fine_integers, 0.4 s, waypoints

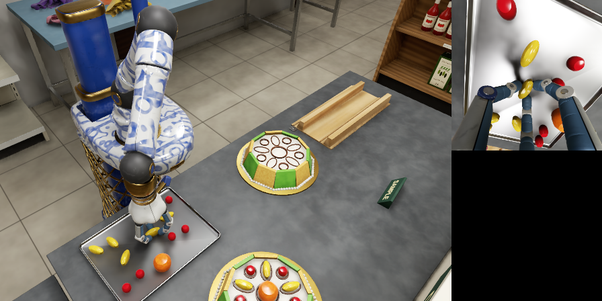R 422 -185 871, -1 1 -100, 99 -15 -1, 23, tips 0 -18 147, 17 10 147, -17 10 147. Base. Camera 940 -403 1675, -53 49 -69, 68 74 1
42173,-18451,87055,-23724,-20418,24,2259,0,-1812,14714,1688,1014,14725,-1726,1024,14727,0,0,0

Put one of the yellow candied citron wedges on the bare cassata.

42174,-18432,87092,-23719,-20418,27,493,0,-1218,14437,988,614,14325,-926,524,14327,3,-15,0
